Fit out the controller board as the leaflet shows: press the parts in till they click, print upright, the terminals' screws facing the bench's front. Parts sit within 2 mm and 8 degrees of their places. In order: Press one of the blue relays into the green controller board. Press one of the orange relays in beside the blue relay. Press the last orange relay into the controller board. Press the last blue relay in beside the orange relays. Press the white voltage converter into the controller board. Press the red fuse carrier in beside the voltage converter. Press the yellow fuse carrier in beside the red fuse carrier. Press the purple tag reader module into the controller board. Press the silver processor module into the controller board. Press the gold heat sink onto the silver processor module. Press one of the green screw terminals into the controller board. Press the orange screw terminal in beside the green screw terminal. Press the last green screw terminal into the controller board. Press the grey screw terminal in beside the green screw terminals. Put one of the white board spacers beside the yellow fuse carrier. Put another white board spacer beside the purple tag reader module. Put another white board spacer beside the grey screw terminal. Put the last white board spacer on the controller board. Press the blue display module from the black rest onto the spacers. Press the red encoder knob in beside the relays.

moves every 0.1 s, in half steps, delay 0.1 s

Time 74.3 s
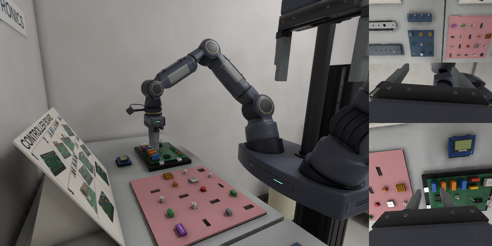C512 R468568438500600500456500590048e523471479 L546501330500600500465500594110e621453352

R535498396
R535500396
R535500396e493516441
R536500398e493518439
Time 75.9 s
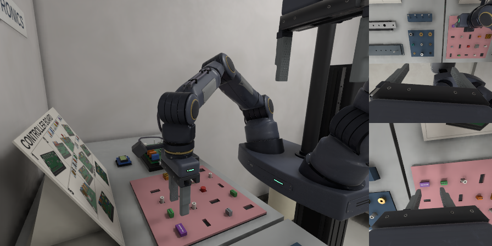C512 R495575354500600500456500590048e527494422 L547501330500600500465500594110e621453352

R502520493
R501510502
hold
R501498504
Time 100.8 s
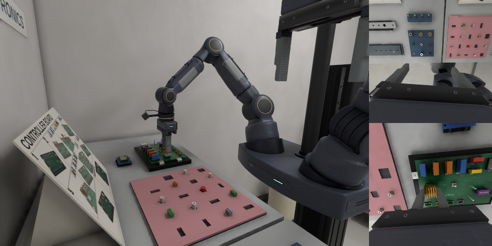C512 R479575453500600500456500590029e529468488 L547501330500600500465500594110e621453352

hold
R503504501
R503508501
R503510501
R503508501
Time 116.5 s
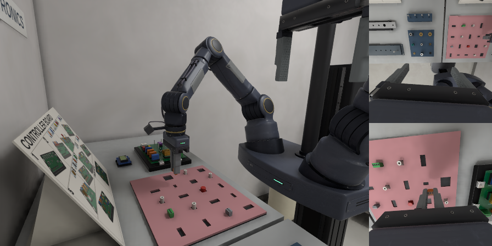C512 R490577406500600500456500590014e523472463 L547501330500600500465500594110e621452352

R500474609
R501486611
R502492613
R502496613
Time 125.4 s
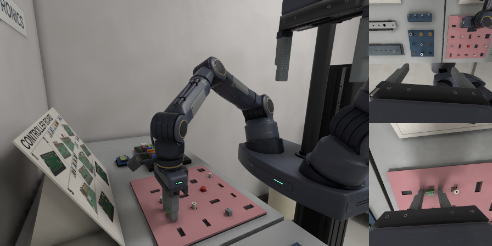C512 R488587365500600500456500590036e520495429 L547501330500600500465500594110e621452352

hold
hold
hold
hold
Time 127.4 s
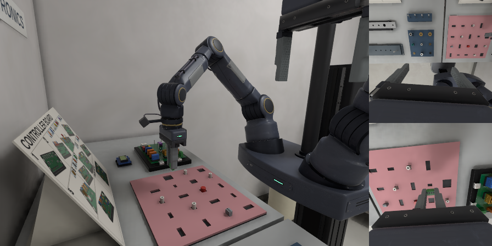C512 R488570404500600500456500590019e523472462 L547501330500600500465500594110e621453352

R498498610
R497498613
R497498613
R498498614
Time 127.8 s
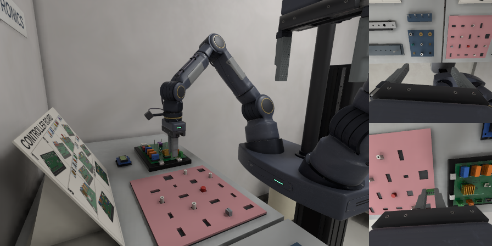C512 R487569427500600500456500590019e528466477 L547501330500600500465500594110e621453352

R499500612
R499498612
R499500612
R498504608
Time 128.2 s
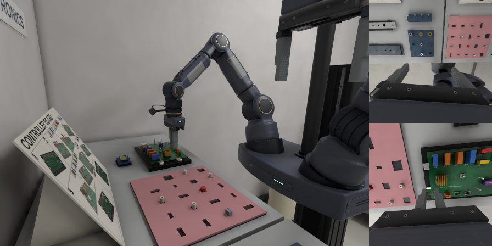C512 R487569451500600500456500590019e535463490 L547501330500600500465500594110e621453352

R499512606
R499524580
R499534549
R501534523
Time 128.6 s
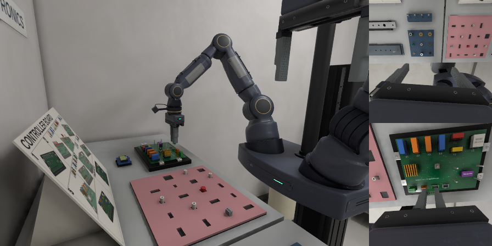C512 R486572471500600500456500590019e540462497 L547501330500600500465500594110e621453352

R503524508
hold
R502502499
hold
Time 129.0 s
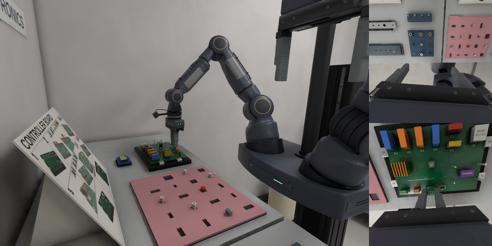C512 R486578474500600500456500590019e537464498 L546501330500600500465500594110e621453352

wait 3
R502500499
hold
hold
R502498499
hold
hold
R502504499
R500508500
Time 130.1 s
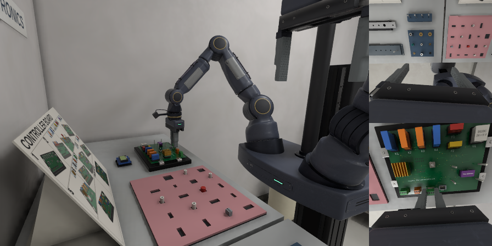C512 R486578473500600500456500590019e537464497 L546501330500600500465500594110e621453352

R500510500
R501508502
R503508501
R504508501
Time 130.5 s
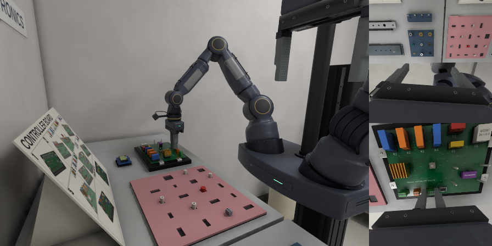C512 R486580473500600500456500590019e536465497 L546501330500600500465500594110e621453352

R503510501
R502510499
hold
hold
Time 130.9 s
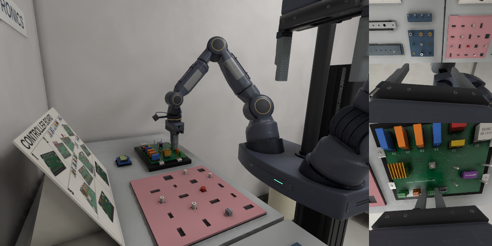C512 R486580473500600500456500590019e535465497 L547501330500600500465500594110e621453352

hold
R502504499
R502500499498500501515
R502500499498500501507
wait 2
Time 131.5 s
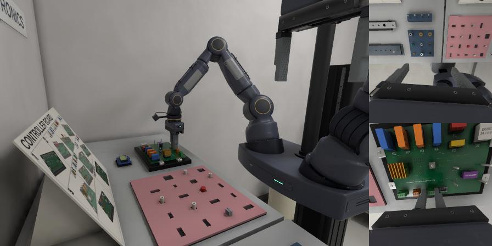C512 R486580473500600500456500590019e535465497 L546501330500600500465500594110e621453352

hold
hold
hold
hold
R503480501
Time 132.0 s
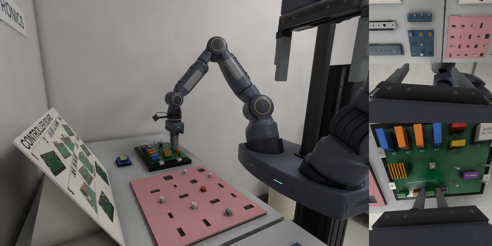C512 R486581473500600500456500590026e535465497 L546501330500600500465500594110e621453352

R503462497500500500505
R510450480
R517450456
R529464427e513488487
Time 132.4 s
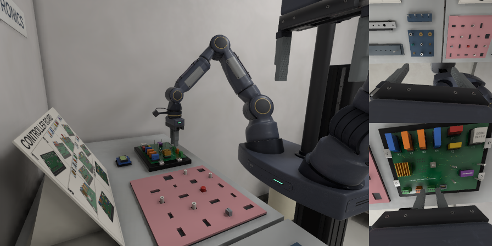C512 R486575472500600500456500590026e539463497 L547501330500600500465500594110e621453352

R538482405
R544496397
R545498393
R543500395
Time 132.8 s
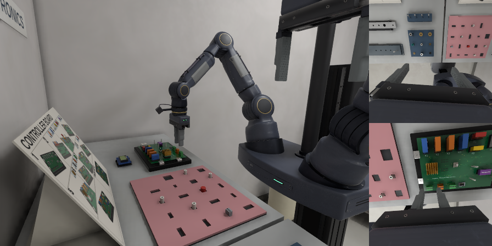C512 R493570454500600500456500590031e540461493 L546501330500600500465500594110e621453352

R543500395500500500500
R543500395
R544498397
R542498398
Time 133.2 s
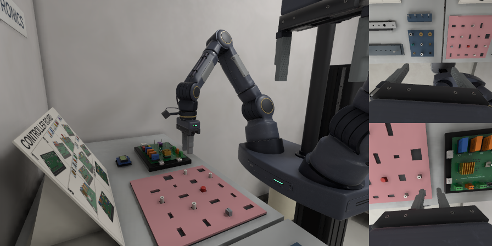C512 R501570435500600500456500590031e536461482 L546501330500600500465500594110e621453352

R541498396
R543500393
R545500395
R544498397e491520427
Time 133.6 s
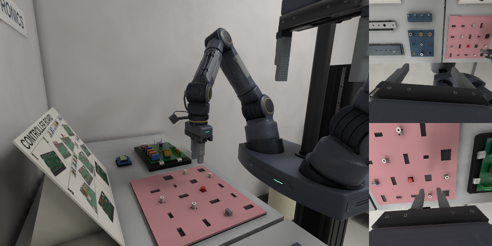C512 R510570410500600500456500590031e533463468 L547501330500600500465500594110e621453352

R543498395
R541500396
R542502398
R541510400
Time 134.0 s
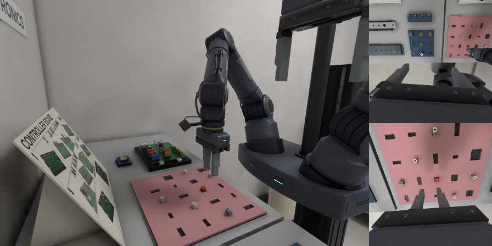C512 R519570388500600500456500590031e532467451 L547501330500600500465500594110e621453352

R539522407
R530534431
R519542456
R506534481
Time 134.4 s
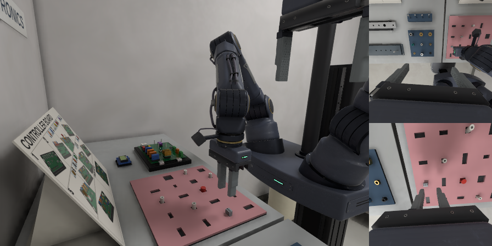C512 R526574369500600501456499590031e534474435 L547501330500600500465500594110e621453352

R504524494
R501510502
hold
hold
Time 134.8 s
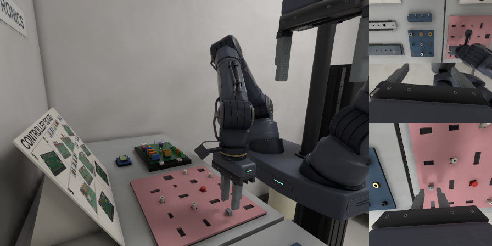C512 R527580366500600500456500590031e534478431 L547501330500600500465500594110e621453352

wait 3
R501498504
hold
R501498504
hold
hold
R501512502
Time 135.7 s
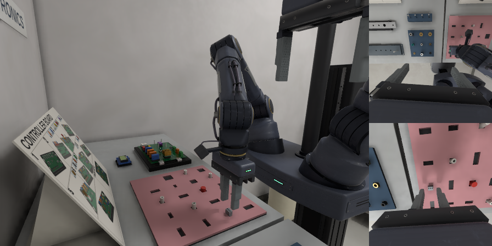C512 R527580366500600500456500590031e534477431 L547501330500600500465500594110e621453352

R501524504
R501532504
R501526502
R501520502
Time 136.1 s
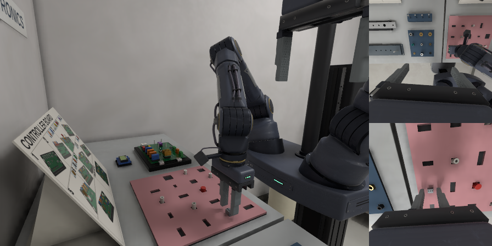C512 R527584366500600500456500590031e533479430 L547501330500600500465500594110e621453352

R501508502
hold
R503500503
R503500503500500500469
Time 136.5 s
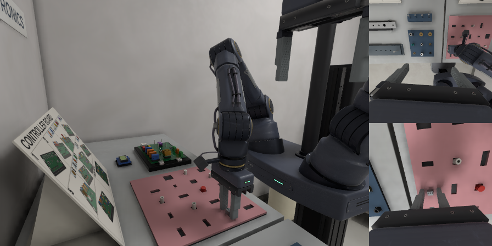C512 R527587366500600500456500590031e533480429 L547501330500600500465500594110e621453352

hold
R501498502
hold
hold
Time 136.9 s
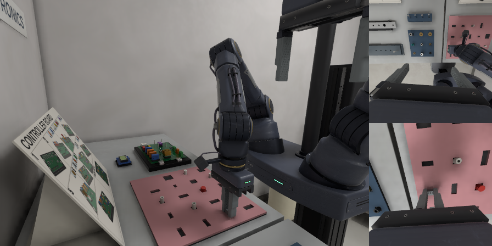C512 R527587366500600500456500590014e533480429 L547501330500600500465500594110e621453352

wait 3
R501484502
R499468504e497488516
R495454516
R489454535
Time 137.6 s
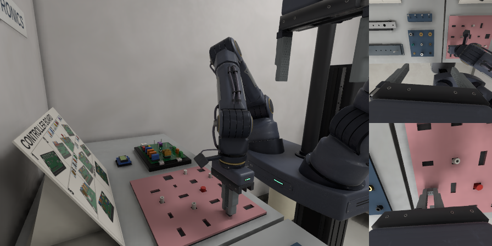C512 R527584366500600500456500590014e533479430 L547501330500600500465500594110e621453352

R478456560
R469460584
R463466599
R461472606
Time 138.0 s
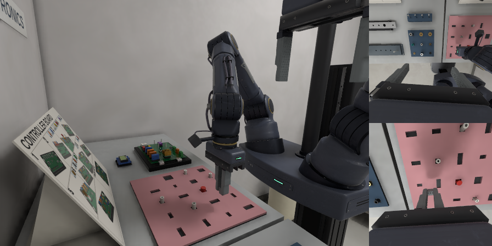C512 R524576375500600500456500590014e532472442 L547502330500600500465500594110e621452352

R459480606
R459484606
R459488606
R459490606e504486581
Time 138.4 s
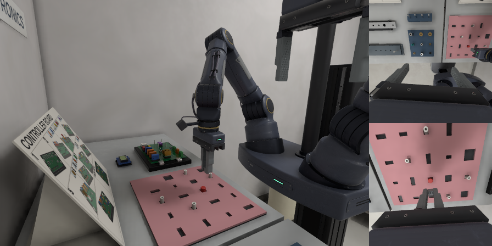C512 R514571399500600500456500590014e532465460 L547501330500600500465500594110e621452352

R459494606
R458496609
R458496609
R458498609
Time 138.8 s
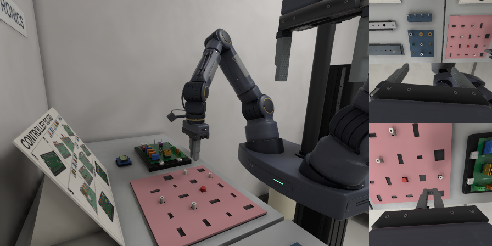C512 R507569418500600500456500590014e534462476 L547501330500600500465500594110e621452352

R461498606
R459500606
R458498609
R459498606
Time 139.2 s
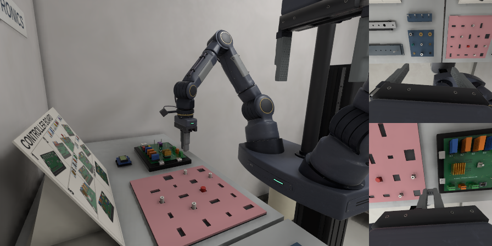C512 R497569443500600500456500590014e538461488 L547501330500600500465500594110e621452352

R459498606
R459500606
R459504606
R464510600
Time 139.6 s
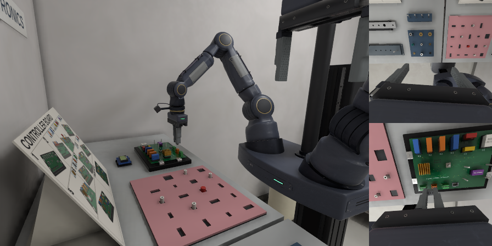C512 R489569464500600500456500590014e541461496 L547501330500600500465500594110e621452352

R472524575
R480536549
R492536521
R499524509
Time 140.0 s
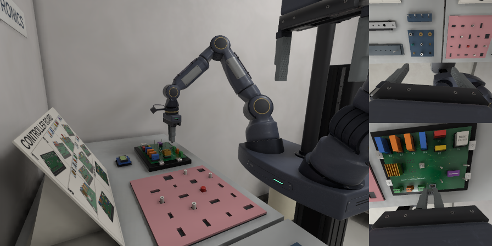C512 R482574481500600500456500590014e538464500 L546501330500600500465500594110e621452352

R503512501
R502502499
hold
hold
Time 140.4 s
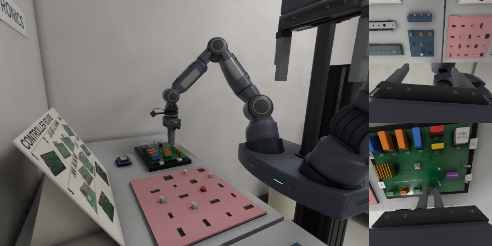C512 R482578482500600500456500590014e536465500 L546501330500600500465500594110e621452352

hold
hold
R502498499
R503498497
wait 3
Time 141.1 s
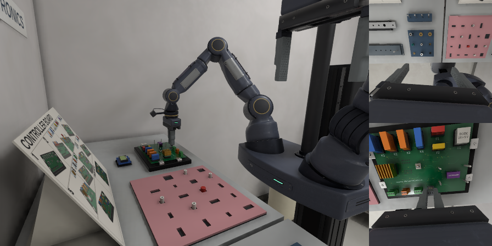C512 R482577481500600500456500590014e536465500 L546501330500600500465500594110e621452352

R503504501
R502508499
R502510499
R502508499
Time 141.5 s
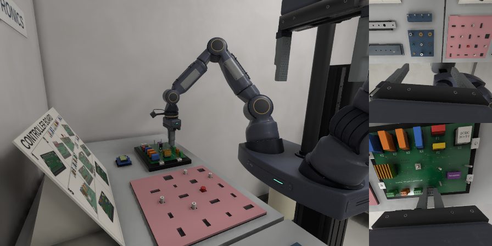C512 R482579481500600500456500590014e536466500 L546501330500600500465500594110e621452352

R503508501
R503508501
R503512501
R502510499
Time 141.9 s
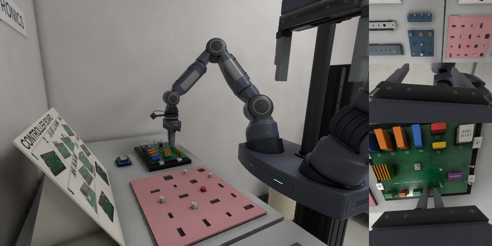C512 R482580481500600500456500590014e535466500 L547501330500600500465500594110e621452352

R502508499
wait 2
R502504499
R502500499500500500514
R502500499500500500507
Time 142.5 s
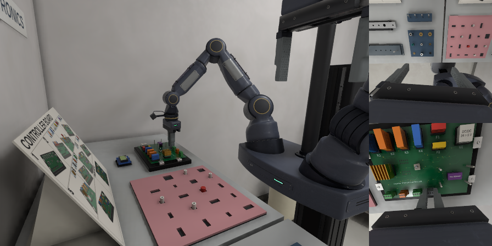C512 R482580481500600500456500590014e534467500 L547501330500600500465500594110e621452352

hold
hold
hold
hold
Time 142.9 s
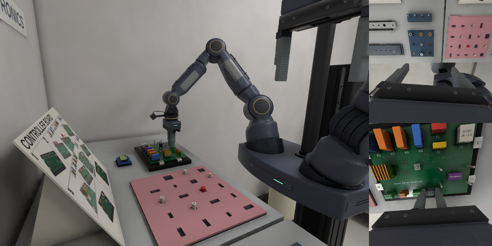C512 R482581481500600500456500590024e534467500 L546501330500600500465500594110e621453352

hold
hold
R503480501
R503462497498500501507
R507450483
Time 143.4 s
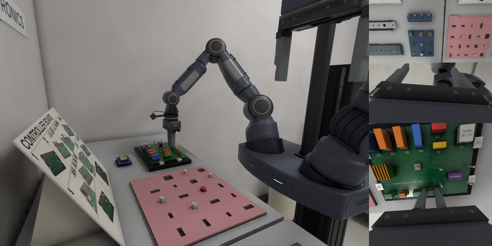C512 R482580481500600500456500590021e535466500 L546501330500600500465500594110e621453352

R513452462500500500500
R520464434
R526482413e500494481
R529494404
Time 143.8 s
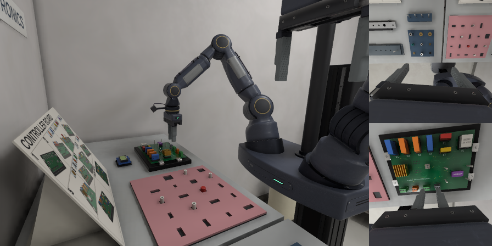C512 R484570474500600500456500590028e540462498 L547501330500600500465500594110e621452352

R529498402
R532498399
R532500399
R531500401
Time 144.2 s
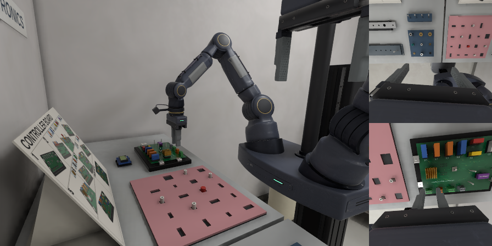C512 R490570454500600500456500590028e538462492 L546501330500600500465500594110e621453352

R529504404
R528512406
R526524413
R521534436
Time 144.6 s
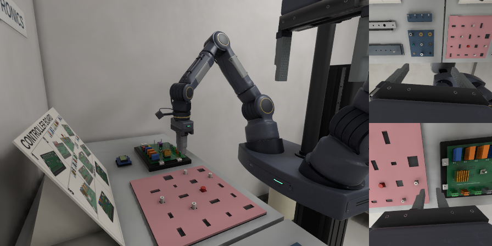C512 R495571433500600500456500590028e533463481 L547501330500600500465500594110e621453352

R515538461
R508532485
R503522497
hold
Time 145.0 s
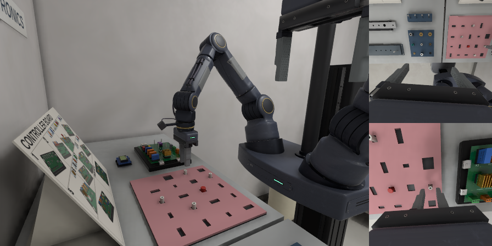C512 R498578424500600500456500590028e528467473 L546501330500600500465500594110e621453352

R501502502
hold
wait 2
R503512501
R503524501
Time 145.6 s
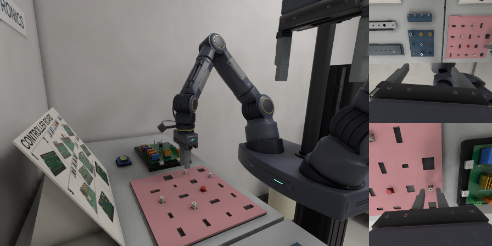C512 R498580423500600500456500590028e527467473 L547501330500600500465500594110e621453352

R503532501
R501528502
R501518502
R501510502
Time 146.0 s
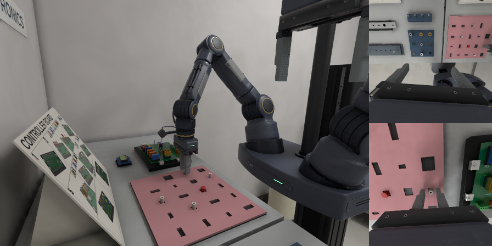C512 R498585423500600500456500590028e525470470 L547501330500600500465500594110e621453352

hold
hold
R502498499500500500472
hold
